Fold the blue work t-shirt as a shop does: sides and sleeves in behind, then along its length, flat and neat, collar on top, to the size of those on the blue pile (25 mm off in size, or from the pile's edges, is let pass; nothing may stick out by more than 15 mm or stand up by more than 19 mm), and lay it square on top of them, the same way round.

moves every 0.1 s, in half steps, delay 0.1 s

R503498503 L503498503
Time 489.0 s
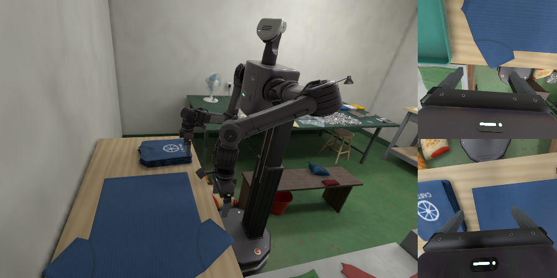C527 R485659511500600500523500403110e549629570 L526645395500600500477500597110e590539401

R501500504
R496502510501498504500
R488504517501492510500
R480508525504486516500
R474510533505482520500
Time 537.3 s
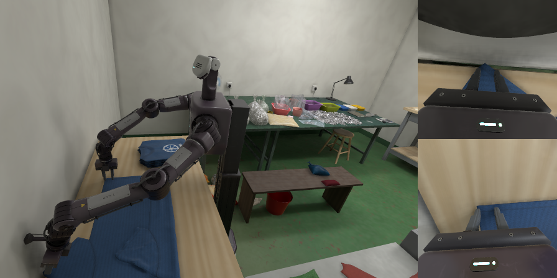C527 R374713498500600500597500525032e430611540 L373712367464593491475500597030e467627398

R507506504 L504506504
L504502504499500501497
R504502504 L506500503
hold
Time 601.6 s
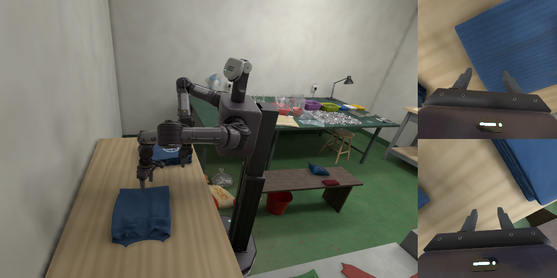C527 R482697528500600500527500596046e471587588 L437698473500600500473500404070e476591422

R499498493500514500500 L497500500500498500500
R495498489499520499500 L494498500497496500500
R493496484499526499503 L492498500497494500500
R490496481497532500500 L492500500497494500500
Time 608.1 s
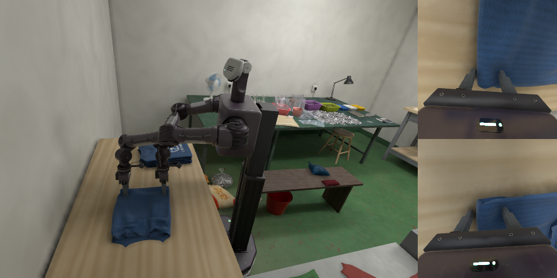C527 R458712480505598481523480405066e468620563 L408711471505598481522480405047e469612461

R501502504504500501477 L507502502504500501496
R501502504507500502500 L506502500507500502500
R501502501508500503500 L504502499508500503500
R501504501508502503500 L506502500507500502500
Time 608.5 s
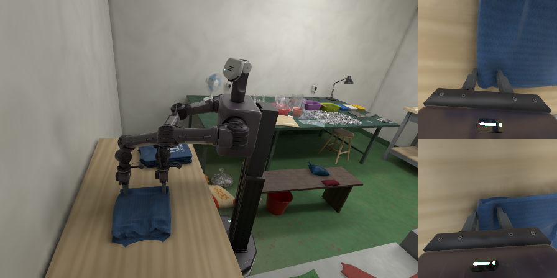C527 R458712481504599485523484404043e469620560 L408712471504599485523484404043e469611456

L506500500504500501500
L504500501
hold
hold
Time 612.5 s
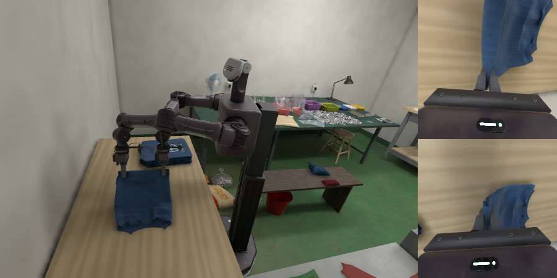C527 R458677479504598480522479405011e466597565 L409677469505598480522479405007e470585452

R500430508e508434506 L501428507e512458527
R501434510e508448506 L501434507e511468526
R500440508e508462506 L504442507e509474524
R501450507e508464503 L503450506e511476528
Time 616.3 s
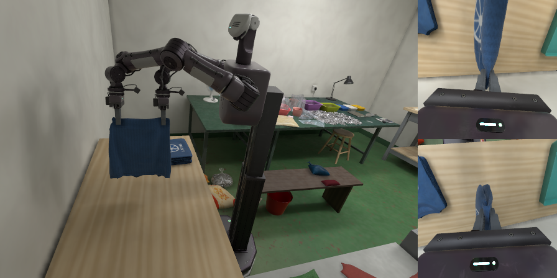C527 R457609481505598480522479405011e470533568 L408609472505598480522479405007e475525459

hold
L506498500
hold
hold
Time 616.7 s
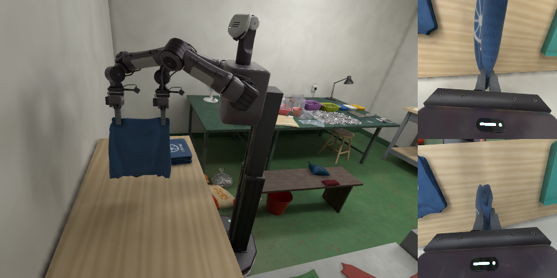C527 R457609482505598480522479405011e470533568 L408608472505598479522479405007e475525459

hold
hold
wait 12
B500496497
B498486490
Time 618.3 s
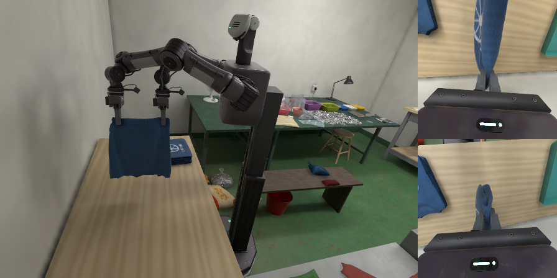C527 R457609482505598480522479405011e470533569 L408608472505598480522479405007e475525460

R503498506 B496473480
B494461470
B493452463
B492447460
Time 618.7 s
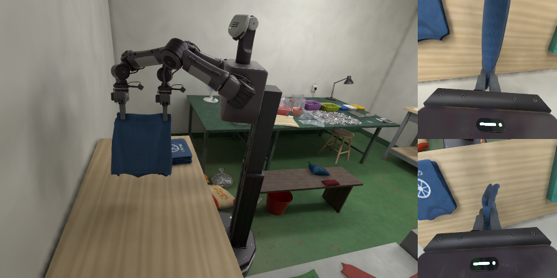C527 R457609506503598480514480403011e478533593 L408608500503598479514479403007e474526483

B491447459
B492450462
B493457467
B495467474
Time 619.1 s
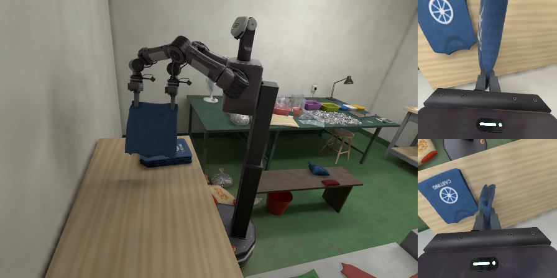C527 R462608542500598479503479402011e491533622 L412608542501598478503478402007e474525514

B496479483
hold
hold
hold
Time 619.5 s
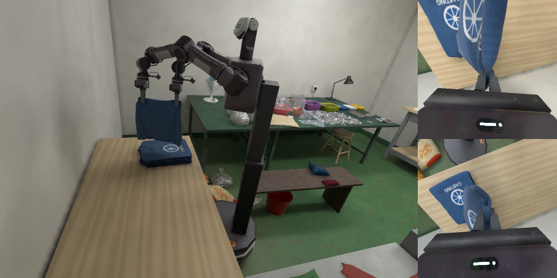C527 R463608550500598479500479402011e495533629 L413608551500598479500479402007e475525522

hold
hold
hold
hold
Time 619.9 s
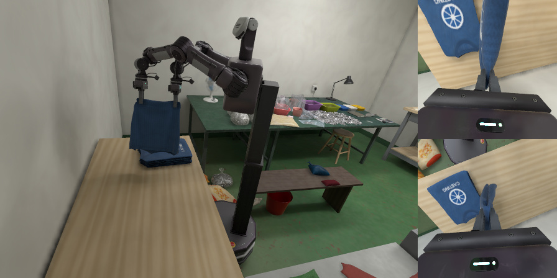C527 R463609548500598479500479402011e495533629 L413608550500598479500479402007e475525522

hold
hold
hold
hold
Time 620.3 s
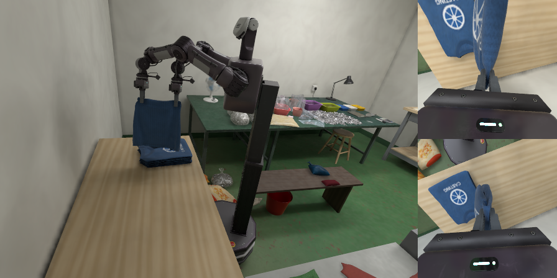C527 R463609549500598479500479402011e495533630 L413608551500598479500479402007e475525523

L506498500
hold
hold
hold
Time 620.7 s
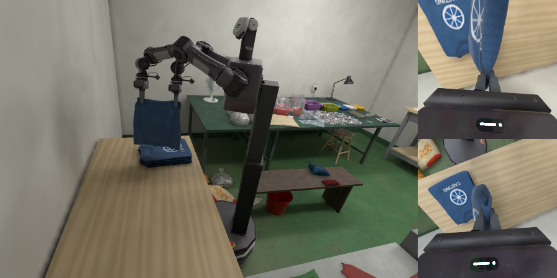C527 R463609549500598479500479402011e495533630 L413608551500598479500479402007e475525523

hold
hold
hold
hold
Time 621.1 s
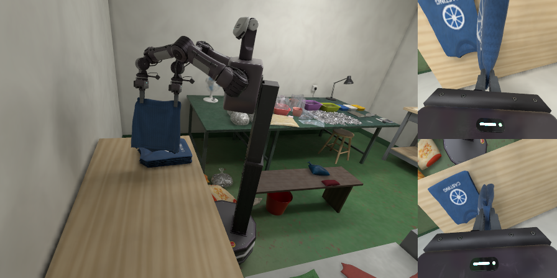C527 R463609549500598479500479402011e495533630 L413608551500598479500479402007e475525523

hold
hold
hold
hold
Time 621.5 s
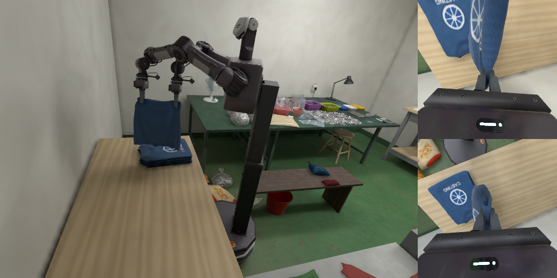C527 R463609549500598479500479402011e495533630 L413608551500598479500479402007e475525523

hold
hold
hold
hold
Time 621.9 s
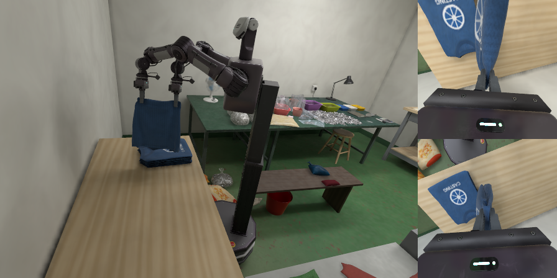C527 R463609549500598479500479402011e495533630 L413608551500598479500479402007e475525523

hold
hold
hold
hold
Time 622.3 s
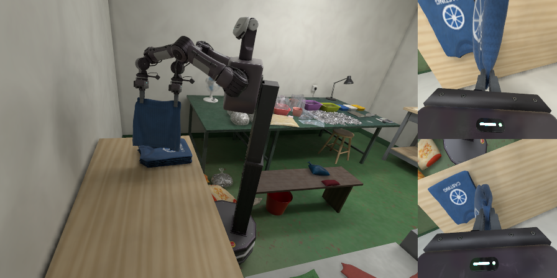C527 R463609549500598479500479402011e495533630 L413608551500598479500479402007e475525523

hold
hold
hold
hold
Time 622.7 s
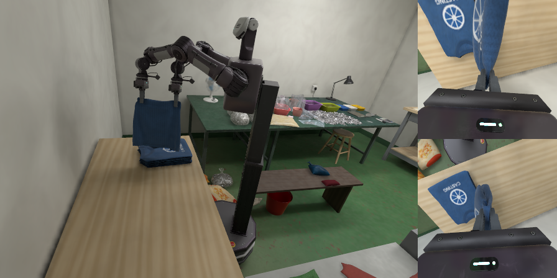C527 R463609549500598479500479402011e495533630 L413608551500598479500479402007e475525523

hold
hold
hold
hold
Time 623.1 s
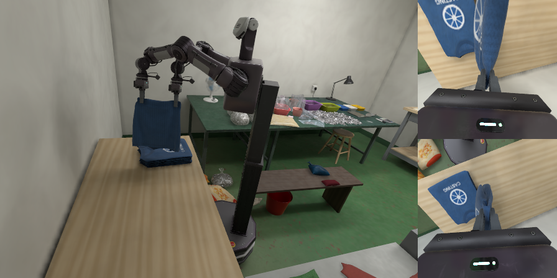C527 R463609549500598479500479402011e495533630 L413608551500598479500479402007e475525523

hold
hold
hold
hold
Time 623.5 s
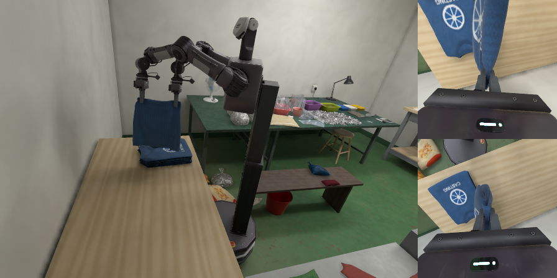C527 R463609549500598479500479402011e495533630 L413608551500598479500479402007e475525523

hold
hold
hold
hold
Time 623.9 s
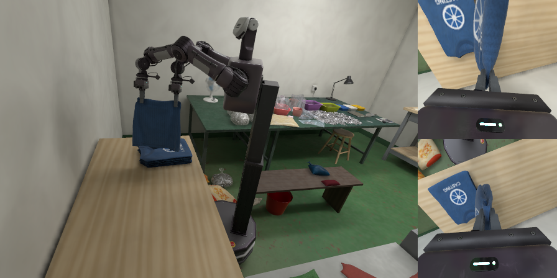C527 R463609549500598479500479402011e495533630 L413608551500598479500479402007e475525523

hold
hold
hold
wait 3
R501498504500498500500 L501500496500498500500
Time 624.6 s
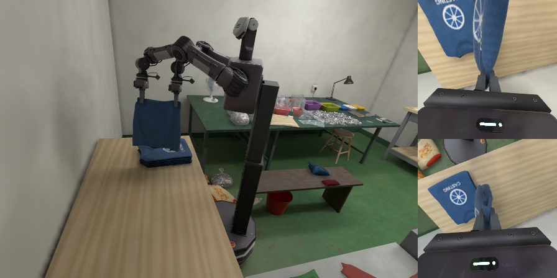C527 R463609549500598479500479402011e495533630 L413608551500598479500479402007e475525523

R497498508500494500500 L499500493501494501500
R493498513500490500500 L496500493501490501500
R491498517500486500500 L493498490503486500500
R487498521503484500500 L492498489503482500500e500516520
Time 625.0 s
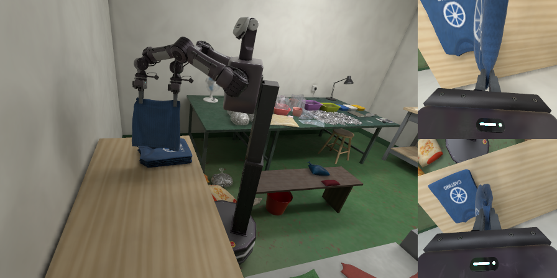C527 R461608551502598479508479402011e496533630 L411608549501598480507480402007e475527523

R484498524504480501500 L489498486503480500500
R484498524504476501500e504478487 L490498484503478500500
R481498527504476501500e509468486 L490498481504474501500e488540517
R478496529504474501500e506474483 L490500481503474503500e488546511
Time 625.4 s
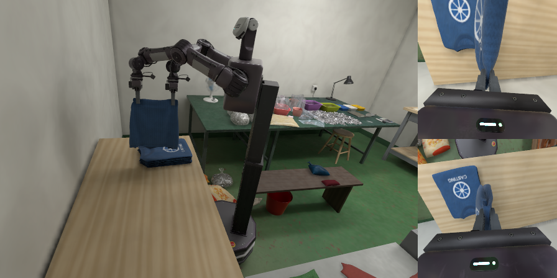C527 R457608557504598483524482404011e497528629 L408608546505598483524483404007e474531525

R477498528504474501500e502484482 L493500481506474503500e490532507
R474498528506474503500 L495500483506474503500e493520501
R474498528506474503500 L496500482506474503500e493518498
R475498526506474503500 L497500483506474503500e494516497
